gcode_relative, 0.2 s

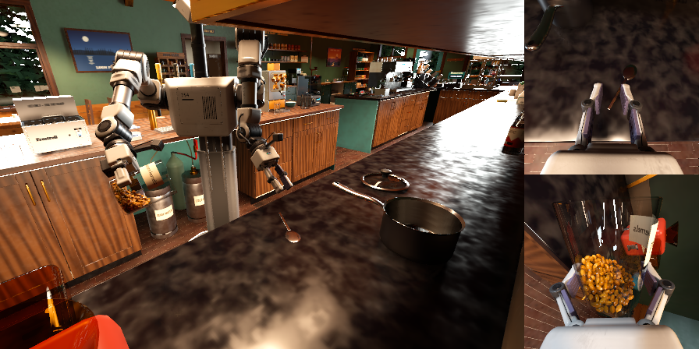R 819 26 175, 70 52 -50, 55 6 83, 88. L 615 374 105, 58 52 -63, 70 -72 5, 30. Camera 1312 348 434, -92 -5 -39, -5 100 -2

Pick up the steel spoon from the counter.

T1 G91 G1 X0.0 Y0.1 Z0.0 A0.0 B0.0 C0.0 S78.0
T2 G91 G1 X4.5 Y-5.9 Z-26.2 A3.5 B-0.5 C-7.0 S30.0
